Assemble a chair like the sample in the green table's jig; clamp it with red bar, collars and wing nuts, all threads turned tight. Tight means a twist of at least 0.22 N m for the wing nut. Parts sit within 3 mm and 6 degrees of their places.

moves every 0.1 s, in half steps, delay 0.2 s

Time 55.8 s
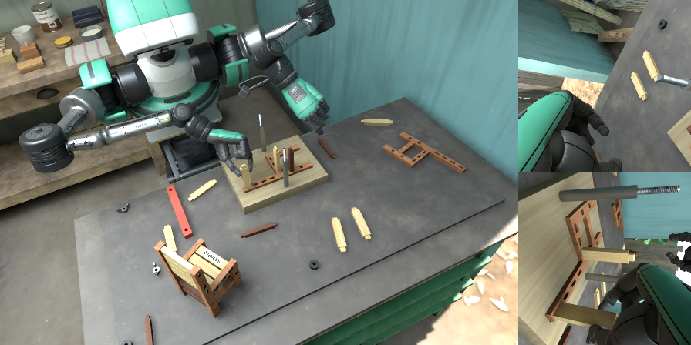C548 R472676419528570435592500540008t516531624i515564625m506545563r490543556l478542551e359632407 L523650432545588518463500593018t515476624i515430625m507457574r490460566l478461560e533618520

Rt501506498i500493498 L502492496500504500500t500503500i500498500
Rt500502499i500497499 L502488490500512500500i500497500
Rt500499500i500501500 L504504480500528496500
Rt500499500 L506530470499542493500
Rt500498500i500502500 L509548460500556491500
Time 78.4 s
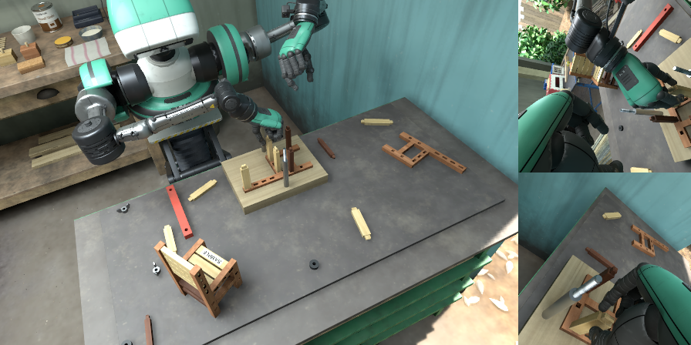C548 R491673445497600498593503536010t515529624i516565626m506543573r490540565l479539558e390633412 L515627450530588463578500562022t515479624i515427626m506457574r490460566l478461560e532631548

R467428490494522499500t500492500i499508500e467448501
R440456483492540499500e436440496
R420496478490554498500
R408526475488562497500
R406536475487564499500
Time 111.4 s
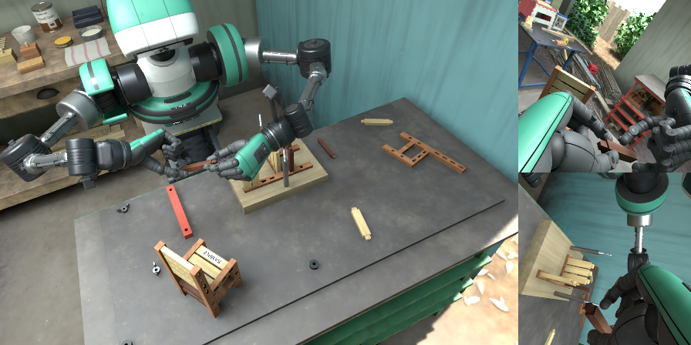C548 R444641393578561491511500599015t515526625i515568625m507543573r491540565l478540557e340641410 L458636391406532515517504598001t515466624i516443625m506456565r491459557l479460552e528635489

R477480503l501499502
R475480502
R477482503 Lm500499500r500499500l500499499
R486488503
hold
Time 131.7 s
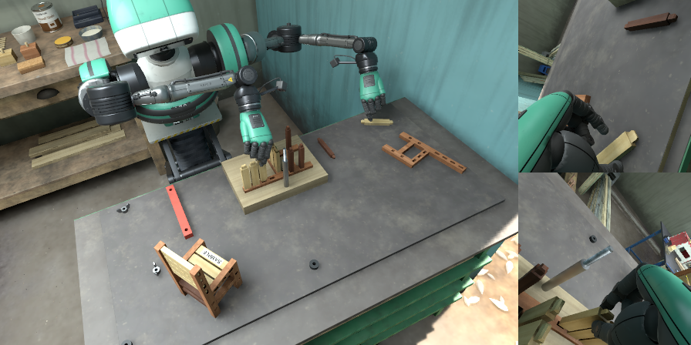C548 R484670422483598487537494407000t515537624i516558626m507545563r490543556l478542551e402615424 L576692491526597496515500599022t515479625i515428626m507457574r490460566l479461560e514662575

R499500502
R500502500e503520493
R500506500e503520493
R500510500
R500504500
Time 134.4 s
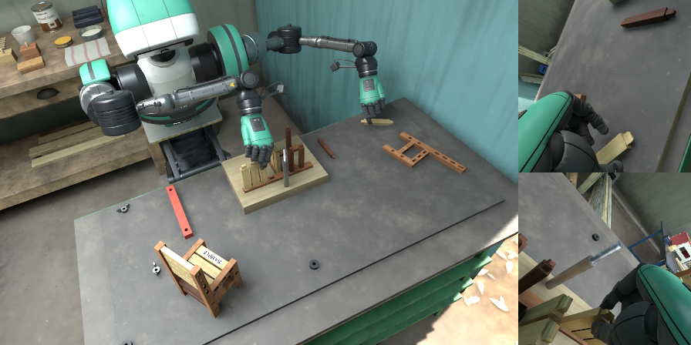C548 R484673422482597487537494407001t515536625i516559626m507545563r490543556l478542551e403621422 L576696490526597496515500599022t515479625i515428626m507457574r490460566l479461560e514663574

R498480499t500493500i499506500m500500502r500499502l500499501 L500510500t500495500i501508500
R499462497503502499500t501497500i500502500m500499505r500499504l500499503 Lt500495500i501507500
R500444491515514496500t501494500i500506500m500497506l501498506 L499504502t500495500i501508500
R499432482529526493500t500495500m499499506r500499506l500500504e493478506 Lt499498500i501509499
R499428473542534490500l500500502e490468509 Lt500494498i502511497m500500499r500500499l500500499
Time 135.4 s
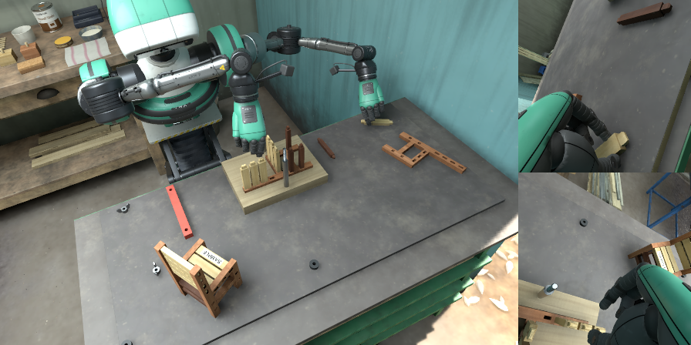C548 R484650417496595530507531405015t515526625i515568626m506543572r490540565l478540557e400613425 L576698490526597495516501599007t515470624i516439626m507457572r490460563l479461557e513664574

R495434472547530477500e486496496 L457448473495520491500t502483495i503518494m500500497r500500497l500500498
R492444477540526478500l501499501 L431436457491532485500t501489497i502512496m500500497l500500498
R495462482529520484500 L416432446488540482500t501490497i502510497m500500497r500499497l500500498e497504501
R498476488519512491500 L413430445488542482500t501488497i502512496m500500497r500499497l500499498e503498497
R500488496511506496500 L413430445488544482500t501485496i502514496m500500497l500499498
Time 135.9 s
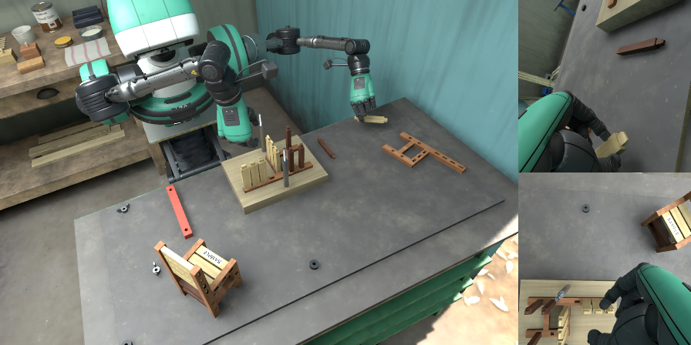C548 R485633411526574563493566425015t515526625i515568626m507543574r490541566l478539559e398611424 L567688484532594487532502595008t515471624i515439626m507456567r490460559l479460554e513665575

L415430444488544482500t502483496i503516495r500499498
L415430444488544482500t502482495i503518494m500499498l500499499
L414430443487544484500t502480494i503520493r499499499
L412434442486544483500i503521492r499498499e530484471
L412440442483544484500e530478471
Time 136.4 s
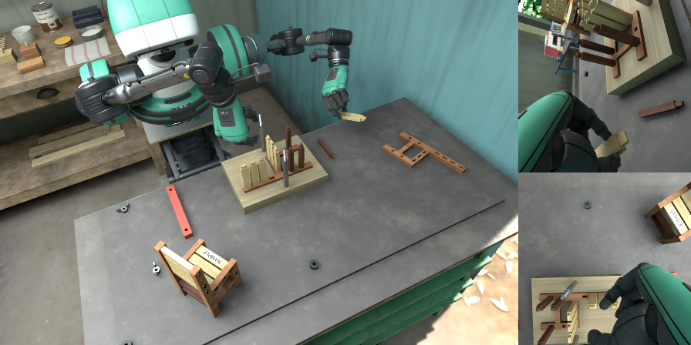C548 R485631410530569566492571430015t515526625i515568626m507543574r490540566l479539560e397612423 L545670469538585464565502576008t515470625i516439626m507456563r490458556l478458551e516664572

L408450441480546487500e528480471
L406460440478548490500e529482469
L406466435475548493500e529476464
L406472435474550495500e530472461
L406470435472550494500t504480493e531462459
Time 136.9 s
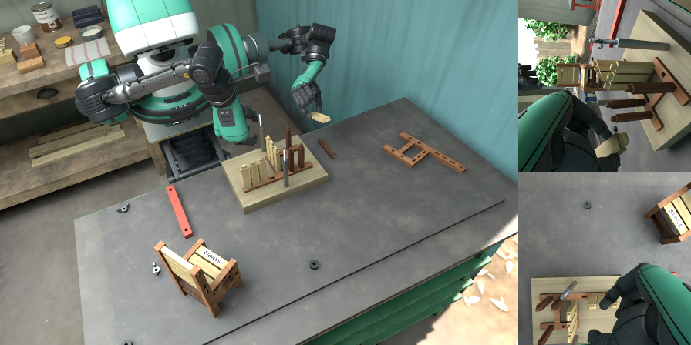C548 R485631410530569566492571430015t515526625i515568626m507543574r490540566l479539560e397611423 L521656453529573438590502544008t515470625i517439626m507455563r490457556l478458551e523660564

L406474435474550495500
L412474436475546493500
L422476442476542494500
L440480457482532497500
L463486471487522499500
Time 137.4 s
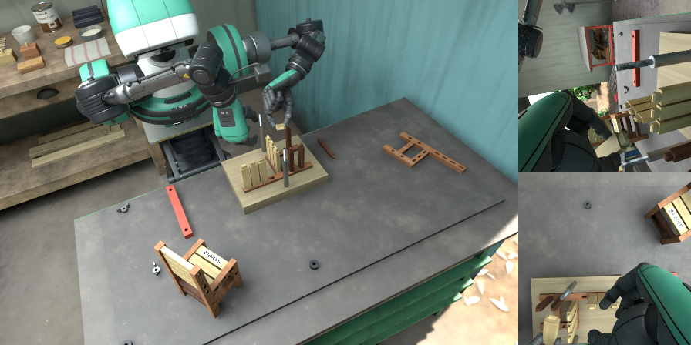C548 R485631410530569566492571430015t515526625i515568626m507543574r490540566l479539560e397612423 L496649436501556417600501502008t516470624i517439626m507455563r490457556l478458551e532649552

L482494486
Lt502486496i500516495
Lt502491498i499511497
Lt502490498
R501502503 Lt501491498
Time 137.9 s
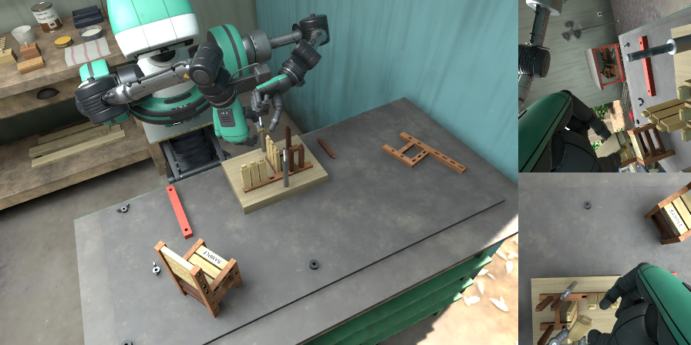C548 R485631410530569566492571430015t515526625i515568626m507543574r490540566l479539560e397612423 L489646431490550414599500489008t516470624i517439626m507455563r490457556l478458551e535642545

R506512507503498497500 Li501510497
R511522514508496497500 Li501509497m500500501r500501501
R514526519508496497500 Lt500491498l501501501
R512524523t500504500i500496500 Lm500500502
R508520523501498498500t500506500i500494500 Lr500500501
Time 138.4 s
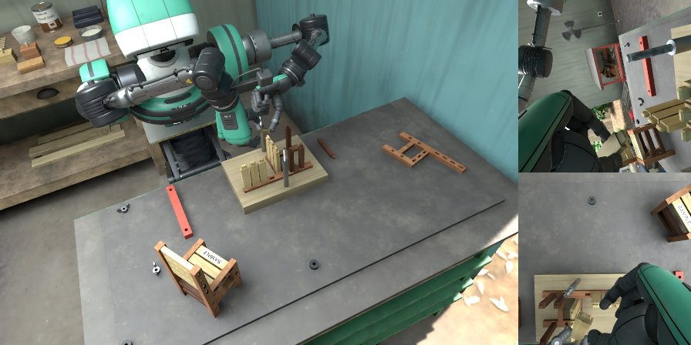C548 R486633412530567568494573432015t515526625i515568626m507543574r490540566l479539560e397613422 L489646431490550414599500489009t518471625i515439626m507455563r490457556l478458551e534642545

R506516520t500506500i500493500 L497498501r500500501l500500501
R503510512t500506500i500493500
R502504505t500505500i501493500 Lt499492498i501508498r500500501
Rt500505500i501493500 Lm499500501
Rt500506500i501493500
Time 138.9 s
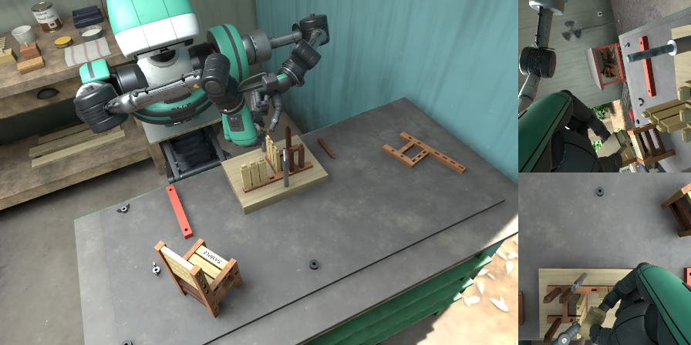C548 R488638417530565570495574433004t515533625i515560626m506543574r490540566l479539560e396616421 L489646431490550414599500489009t517471625i515439626m507455565r490458558l478459553e534642545

Rt501505498i501494498
Rt501509497i502490496m500500498r500500498l500500498
Rt501514495i502486494m500500497r500500497
Rt501514495m500500497l501500497 Lt499494498i501507498
Rt501515495i502486495m500500497r500500497 Lt500498500i500502500
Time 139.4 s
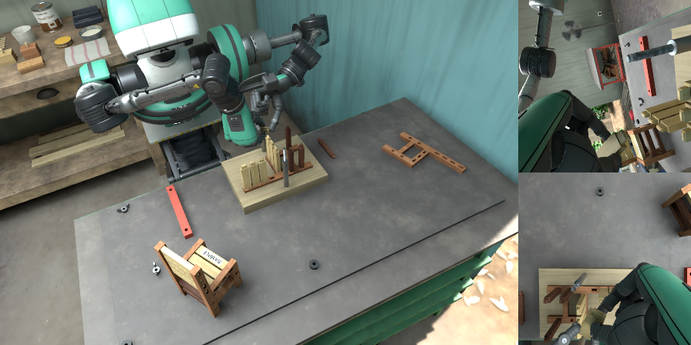C548 R488638417530565570495574433000t515535625i516557626m506543574r490540566l479539559e396616421 L489646431490550414599500489009t517471625i515438626m506455565r490458558l478459553e534642545

Rm500500497r500500497l501501497 Lt500501500i500499500
Rm500500497 Lt500501500i500499500
Rm500500497r500500497l500500498 Lt500502500i500498500
Rm500500497l500500498 Lt500503500
Rm500500497r499500497l500500498 Lt500505500i499494499m500500501r500500501l500500501
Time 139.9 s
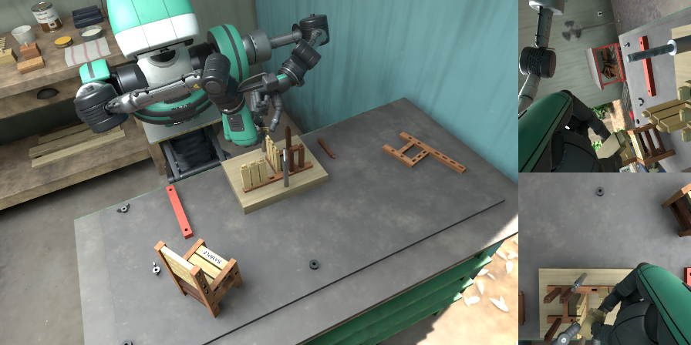C548 R488638417530565570495574433000t515536624i516556626m507544568r491540561l479540555e396616421 L489646431490550414599500489011t517472625i515436627m506455566r490458558l478459553e534642545

Lt499508500i499490499m500500502r500501504l500500502
Rt503514496m500501497r500501498l500501498 Lt499505500i500492499r500501505l500500503
Lt499502500i500496500m500502505r500501505l501502504
Lr500501503
Rt502514495r499501499l500501499 Li500501500m500500505r500500502l501501503
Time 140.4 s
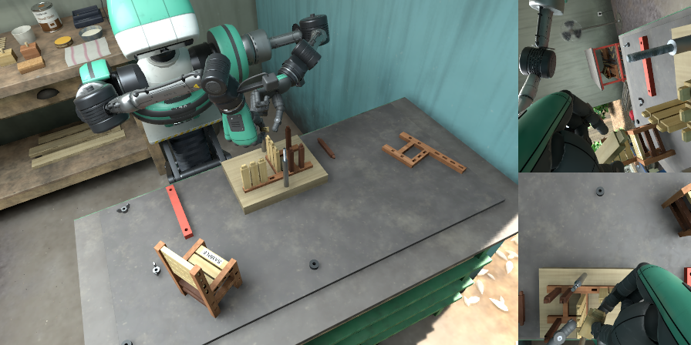C548 R488638417530565570495574433000t514536624i516556626m507544564r490540558l479540552e396616421 L489646431490550414599500489023t516479625i515427626m506455567r490459562l478459555e534642545

Lm500500502r500500502
L500496504m500500502
Rr500502499 L502492512m500500502
L502488520
L502484525
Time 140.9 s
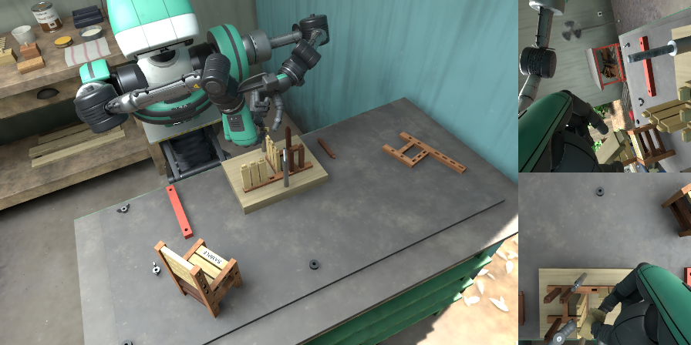C548 R488638417530565570495574433000t515536624i516556626m507545563r490542556l478541551e396616421 L489646431490550414599500489022t516479625i515427626m506457573r490459566l479461559e534642545

L503482528
L502484525
L500492515
L499496506
hold
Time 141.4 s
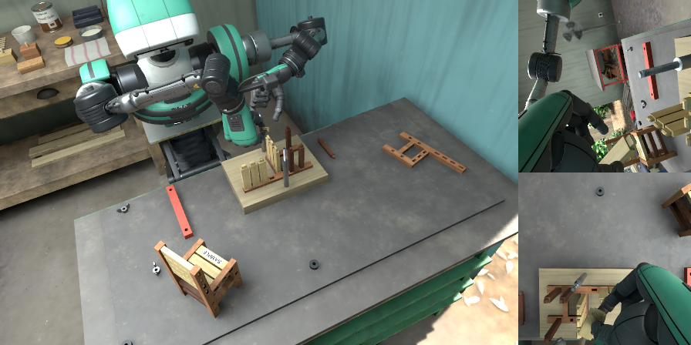C548 R488638417530565570495574433000t515536624i516556626m507545563r490543555l478542550e396616421 L490642437490550414599500489022t516479625i515427626m506457574r490459566l479461559e533646549

hold
R497490492496498500500 L507498514t499496500i500504500
R494482489490496498500 L518500529503498499500t500495499i501505499
R497478497478490495500 L541518542509496500500t500491498i501509498m500500498r500500498l500500499
R502480510464484493500 L561540546513492499500t500498499i500503499m500499500r500501500l500500501
R505478518452478490500 L577556549518488499500t500495499i500505499m500500499r500500499l500500499e474540539
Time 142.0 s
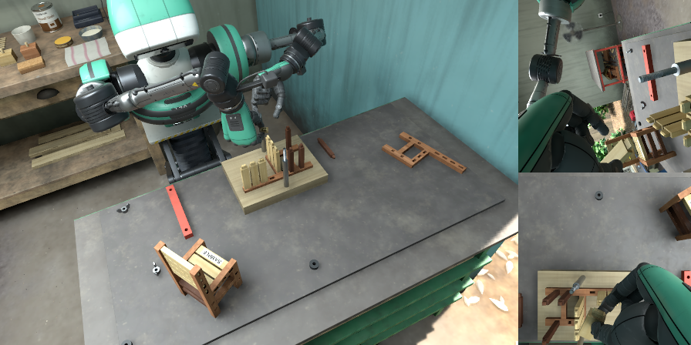C548 R488637416529566569496573431000t515536624i516556626m507545563r490543555l478542550e396615421 L491642439491550414599500489019t515477625i515429626m506457574r490459566l479461559e532649552

R506478520446474488500 L580562552522486501500t501492499i501508499m500500497r500500497l500500497e473534538
R505480524442472488500 L574568550528484501500t501490498i501510498r500500497l501500497e476522535
R505490524442474488500e465468506 L569574543533480504500t499505501i499495501m500500502r500500502l500500501e483516525
R507520529447476486500e461476500 L563582536541476505500t499509502m500500502r500500502l500500502
R508554532454478485500 L560586533547472507500m500500502r500500502
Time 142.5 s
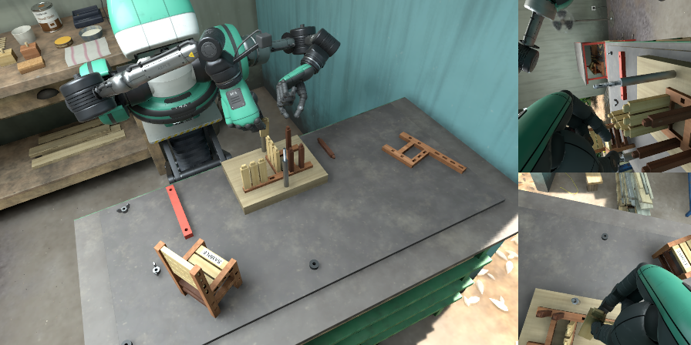C548 R489633418525587542517538409000t515536624i516556626m507545563r490543555l478542550e390608422 L510656453499564423600501500002t516466623i517441623m506457571r490460563l479461557e526658561

R508592532466482488500 L556590533549470508500m500500501r500500501l500500501
R507610525478488490500 L555588530549470508500
R504616515490494493500e497528481 L550582526545474506500
R502610505e503528484 L542572523539478506500
R500584500e504526486 L532552516529482504500
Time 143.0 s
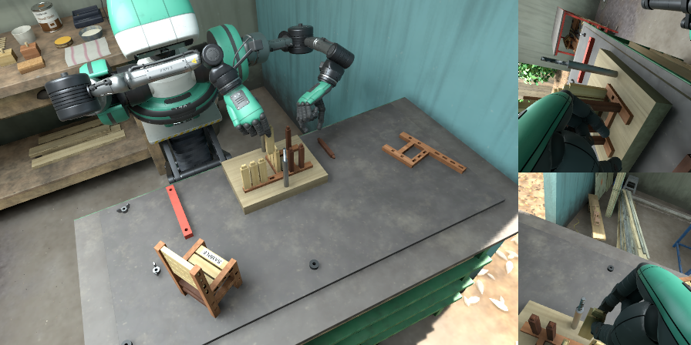C548 R491649424530595513536502407000t515536624i516556626m507545563r490543555l478542550e383607420 L525679462509588454597503524015t515475625i515432625m506457574r490460566l478461559e524658564

R499556502e508518492 L521534511518488503500
R497528501 L510516507508494501500
hold
hold
hold
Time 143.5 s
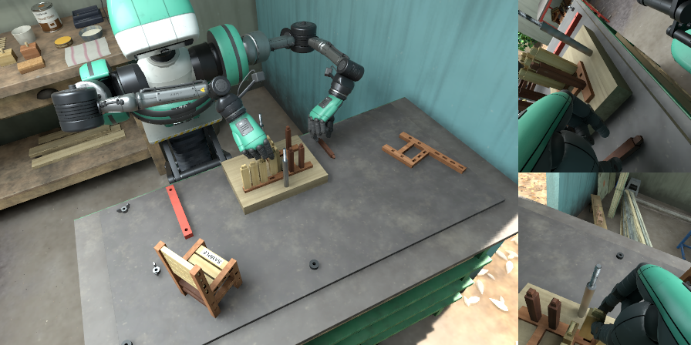C548 R491668424531594512536500407000t515536624i516556626m507545563r490543555l478542550e385612417 L533692467509597476593501538015t515475625i515432625m506457574r490460566l478461559e526655562

hold
hold
R495506496499498502500
R492512494t503514496
R492510494
hold
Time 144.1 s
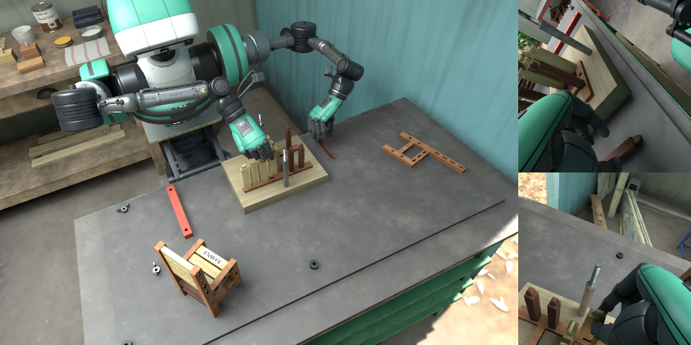C548 R490668424531594512537500407000t515536624i516556626m507545563r490543555l478542550e384613417 L533692467510597476593500538015t515475625i515432625m506457574r490460566l478461559e526655562

hold
R500500500501500503500
hold
R500500500500500500500
hold
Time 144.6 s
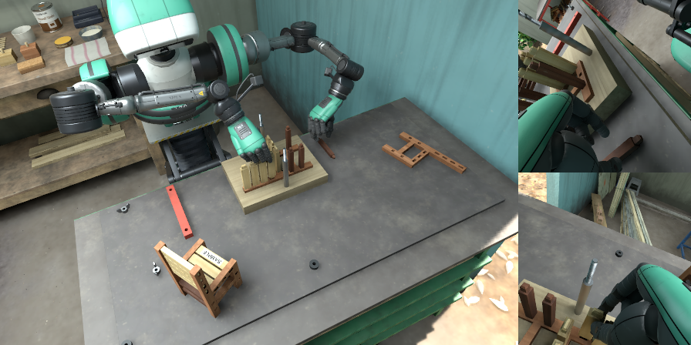C548 R489670423530595512537500407000t515536625i516556626m507545563r490543555l478542550e384613416 L533692467510597476593500538015t515475625i515432625m506457574r490460566l478461559e526655562

hold
R499498502
R499498502500498500500
R499498502500496500500
R500502500
R500504500
